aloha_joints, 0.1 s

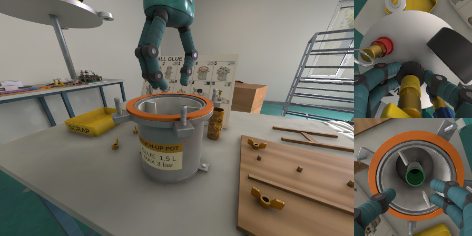R joints 114 24 -79 80 106 -88 -68, 430 86 198, 0 0 -100, -84 54 0, 48, tips 0 -33 146, 12 32 147, -12 32 147. L joints 115 83 -76 93 -67 108 -19, 436 331 351, 0 0 -100, 54 -84 0, 27, tips 0 21 145, 12 -23 146, -12 -23 146. Torso joints 476. Base. Head 13 24. Camera 198 22 223, 89 21 -41, 23 -97 0
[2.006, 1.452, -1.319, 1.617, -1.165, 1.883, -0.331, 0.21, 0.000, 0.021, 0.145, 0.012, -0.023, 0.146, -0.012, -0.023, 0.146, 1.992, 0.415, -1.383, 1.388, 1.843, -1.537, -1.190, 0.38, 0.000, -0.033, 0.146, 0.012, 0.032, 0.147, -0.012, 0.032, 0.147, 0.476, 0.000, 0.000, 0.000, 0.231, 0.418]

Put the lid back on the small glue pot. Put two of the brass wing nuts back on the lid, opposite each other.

[2.053, 1.350, -1.293, 1.622, -1.128, 1.904, -0.194, 0.09, 0.000, -0.018, 0.121, 0.012, 0.014, 0.126, -0.012, 0.012, 0.129, 1.976, 0.493, -1.368, 1.428, 1.843, -1.561, -1.259, 0.39, 0.000, -0.033, 0.146, 0.012, 0.032, 0.147, -0.012, 0.032, 0.147, 0.476, 0.000, 0.000, 0.000, 0.231, 0.418]
